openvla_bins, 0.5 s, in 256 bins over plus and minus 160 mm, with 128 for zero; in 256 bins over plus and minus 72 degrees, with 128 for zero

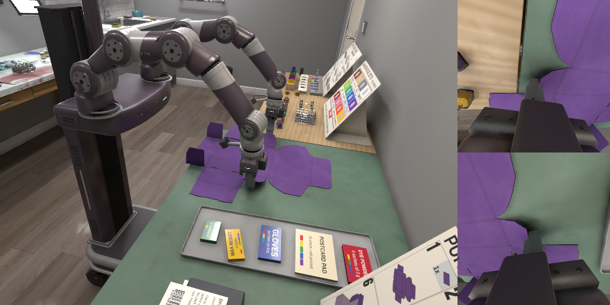R 68 97 920, 1 77 64, -28 62 -73, 0. L 172 -78 1222, -9 93 36, -26 32 -91, 0. Base. Camera 574, 5 -86 -51

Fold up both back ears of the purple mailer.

138 93 141 128 128 128 1 121 122 91 128 128 128 0 128 128 128
